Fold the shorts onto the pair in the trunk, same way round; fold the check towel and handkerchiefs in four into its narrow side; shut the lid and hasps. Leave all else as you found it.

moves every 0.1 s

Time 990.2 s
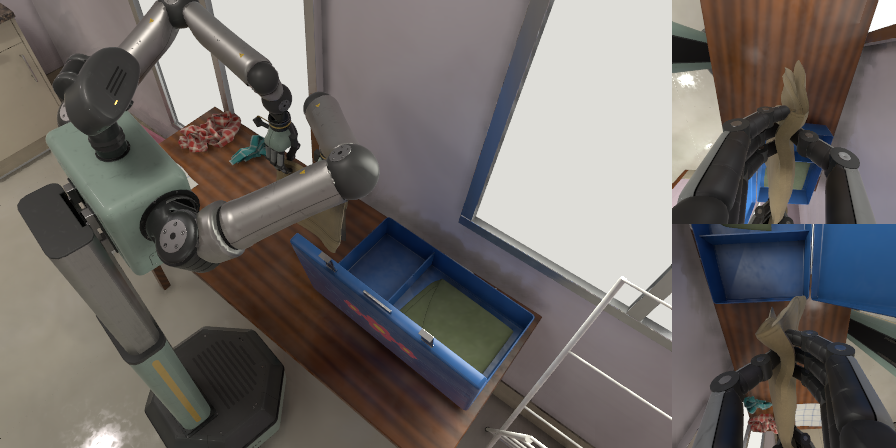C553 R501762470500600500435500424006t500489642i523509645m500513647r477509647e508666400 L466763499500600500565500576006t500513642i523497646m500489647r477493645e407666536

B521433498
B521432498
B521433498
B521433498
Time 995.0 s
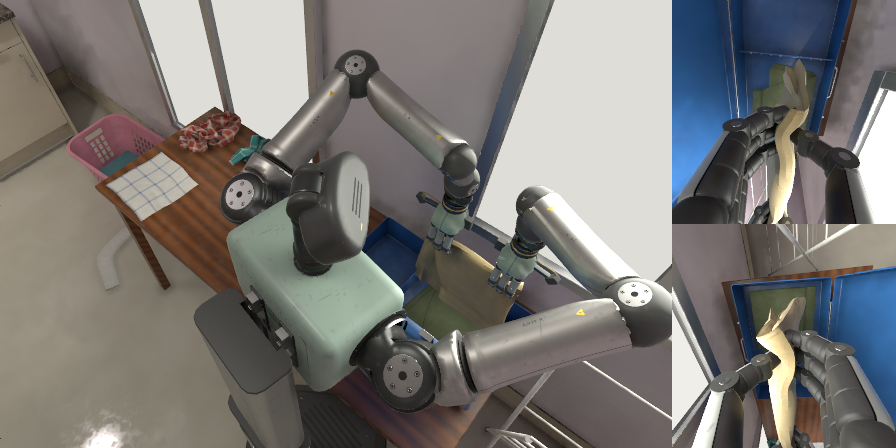C553 R601762402500600500433500426006t500489642i523509645m500513647r477509647e608666333 L568764433500600500566500575006t500513642i523497646m500489647r477493645e509666472

R496502492 L496503491
R495504489 L495504489
R495506487 L495505487
R494507485 L495507486
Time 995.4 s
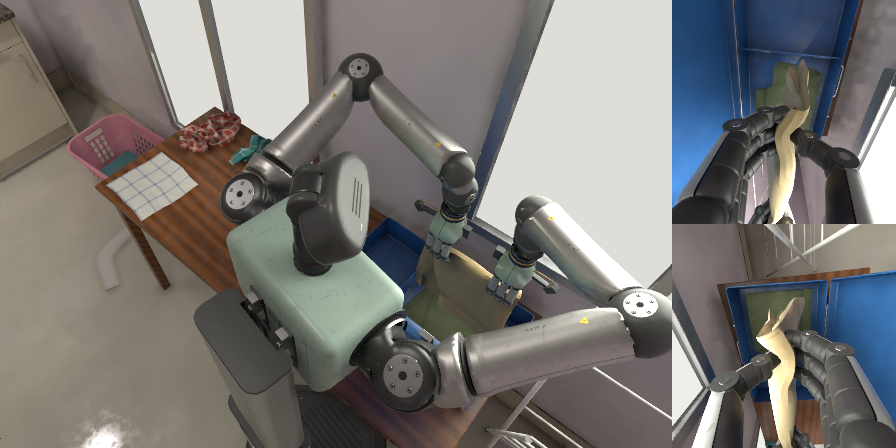C553 R600765398500600500433500426006t500489642i523508645m500513647r477509647e608668330 L566766428500600500566499575006t500513642i523497646m500489647r477493645e511667471

R493509484 L494509484
R492510483 L493511482500501500500
R492511483 L492512482
R492512484 L492513484
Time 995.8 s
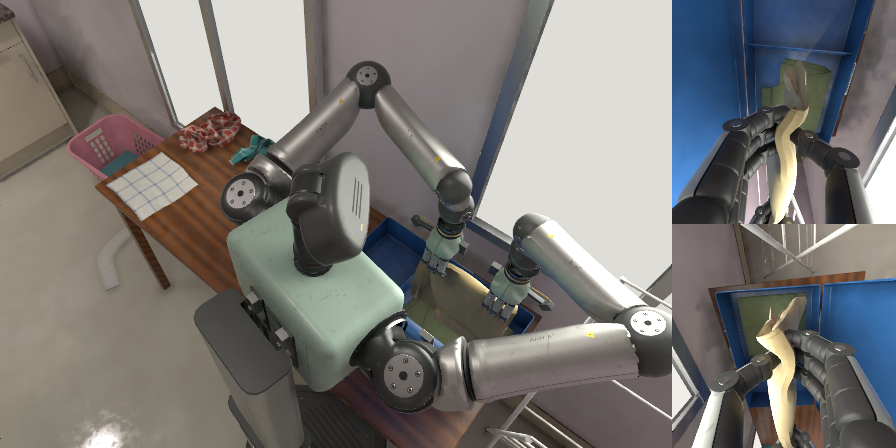C553 R597770390501600500433500426006t500489642i523508645m500513647r477509646e610671324 L564772420500600500567500574006t500513642i523497646m500489647r477493645e515670469

R491513485500501500500 L492513486
R491513486 L491514487
R491514487 L491514488
R490514488 L490515488
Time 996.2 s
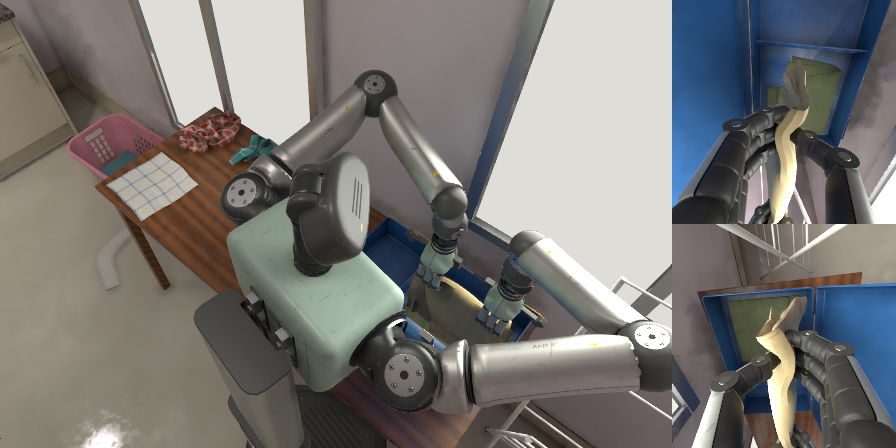C553 R594777384500600500432500426006t500489642i523508645m500513647r477509646e612675320 L561778414500600501567499574006t500513642i523497646m500489647r477493645e519674467

R489515488e503507496 L489516488
R489516489501500501500e502508497 L489516489
R489517490 L488517490
R489518490500500500500 L489518491
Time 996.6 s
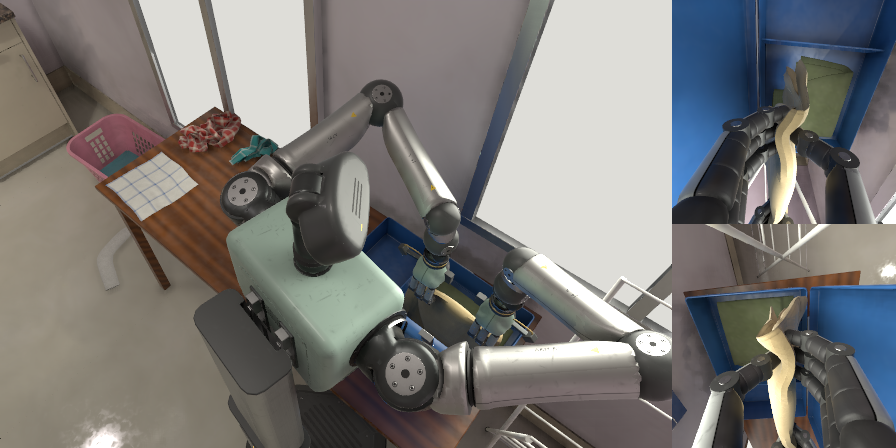C553 R590784380500600500432500426006t500489642i523508645m500513647r477509646e613679318 L557785410500600501567499574006t500513642i523497646m500489647r477493645e522679465

R490519492 L491520492e507512496
R492518495e504518502 L493519495e507512496
R495519497e505523501 L496519498e505513498
R499519500 L499519501e504514500
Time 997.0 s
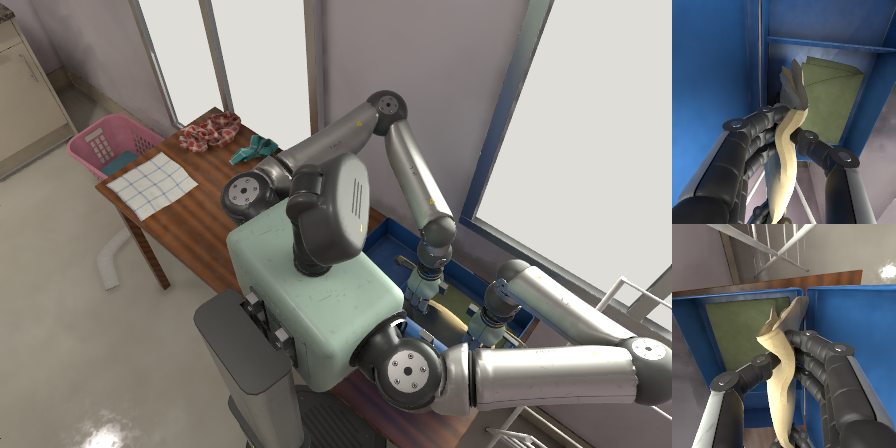C553 R588794377500600500432500426006t500489642i523508645m500513647r477509646e615686319 L555796408500600501567499574006t500513642i523497646m500489647r477493645e525685464

R502520503 L501520504e504515499
R503520506 L504520507e503514500
R505518509501500499500 L506518509e502511500
R507514510 L508514511501500499500e501509501
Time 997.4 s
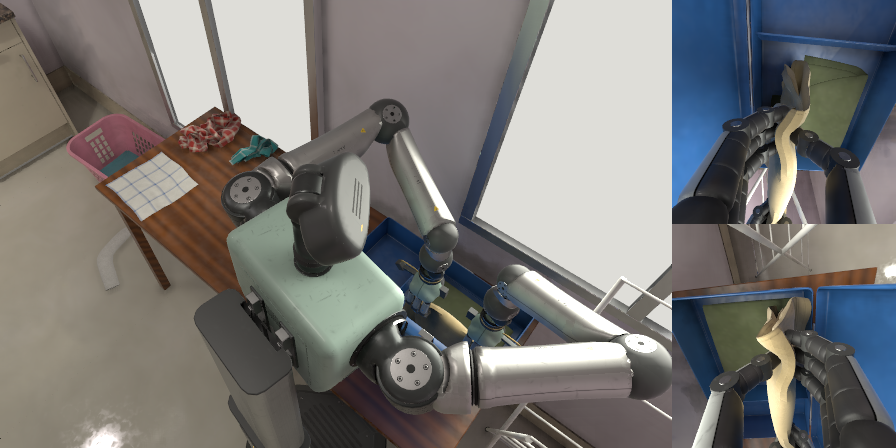C553 R590803380500600500432501426006t500489642i523508645m500513647r477509646e616692323 L558804411500600501567499574006t500513642i523497646m500489647r477493645e526691463

R509512512501500499500 L509512512e501509501
R511511513502500498500e502514504 L511511513501500498500
R511511514502500498500e502520502 L511511514502500498500
R511512513502500498500 L511512514502500498500
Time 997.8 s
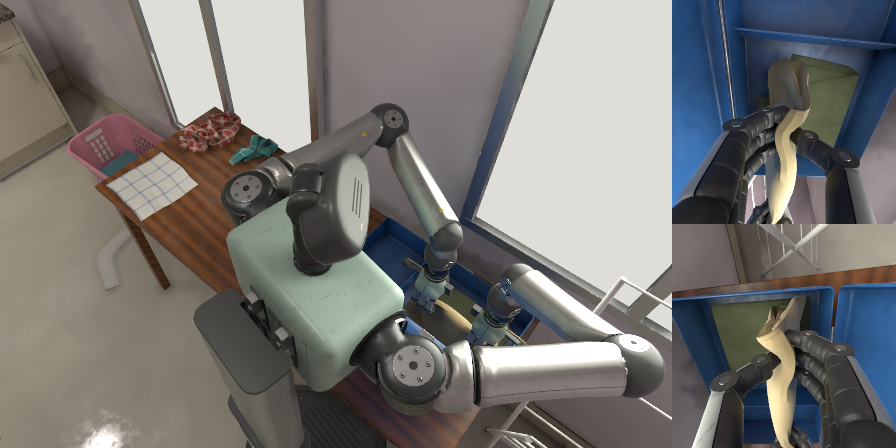C553 R596809386502600503432503426006t500489642i523508645m500513647r477509646e616698326 L563810416502600503567497574006t500513642i523497646m500489647r477493645e527694464

R510512513 L511513513502500498500
R510513513502500498500 L510513514
R510513513 L509513513501500498500
R509513512502500499500 L509513513502500498500
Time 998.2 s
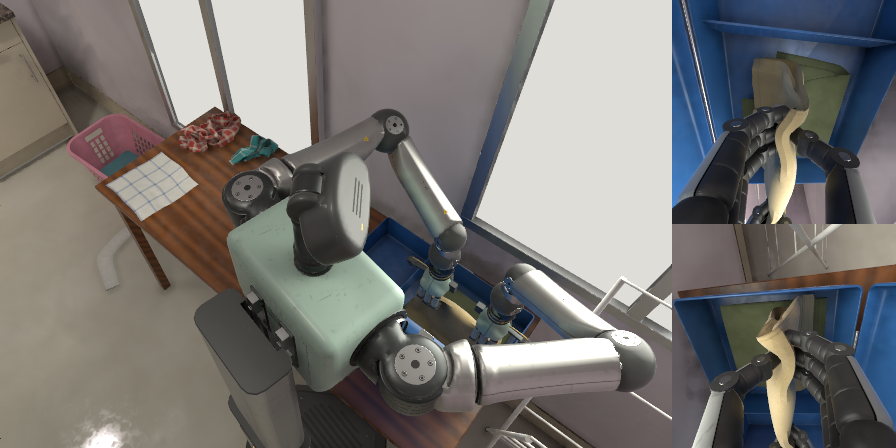C553 R601815392504600505433506426006t500489642i523508645m500513647r477509646e617702329 L568816422504600505567494574006t500513642i523497646m500489647r477493645e527698464

R509513513502500498500 L510513513502500498500
R509513512502500498500 L510513512
R510514512 L509514511501500498500
R510514512502500498500 L510514512502500498500
